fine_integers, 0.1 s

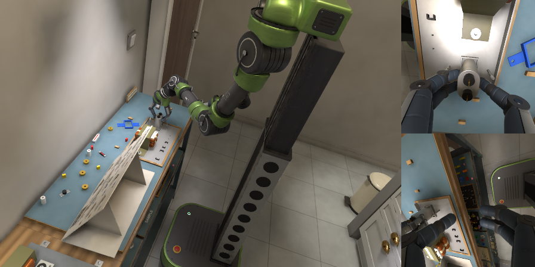R 220 -180 142, 34 0 -94, -93 16 -34, 37, tips 0 -28 137, 12 26 137, -12 26 138. L 452 -138 94, -2 -1 -100, 100 0 -2, 27, tips 0 23 145, 12 -21 146, -12 -21 146. Base. Camera 135 1051 1021, 6 -78 -62, -95 -23 21
21953,-18013,14244,-18526,21783,-3244,3663,0,-2778,13671,1151,2590,13732,-1151,2600,13771,45192,-13755,9398,-22143,-22158,294,2689,0,2296,14456,1152,-2106,14641,-1151,-2099,14634,0,0,0

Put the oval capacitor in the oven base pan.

21951,-18025,14244,-18526,21783,-3241,11651,0,-7180,14602,1152,6749,14762,-1151,6753,14798,45201,-13768,9454,-22147,-22162,291,1204,0,239,13669,1151,-505,14046,-1152,-498,14043,-9,14,0
